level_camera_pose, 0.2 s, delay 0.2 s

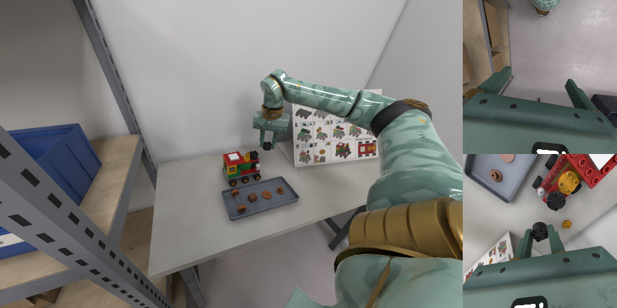R 136 312 491, 4 100 8, -94 1 34, 30. L -401 277 -334, 1 100 0, 20 0 -98, 110. Base. Head -42 36. Camera 429, 0 59 81, 100 0 0
R534578373504600508406501534030 L400569167501600500520500402110 B500500500 E500500

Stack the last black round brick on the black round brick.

R522574365500600508400500500000 L400569166501600500520500402110
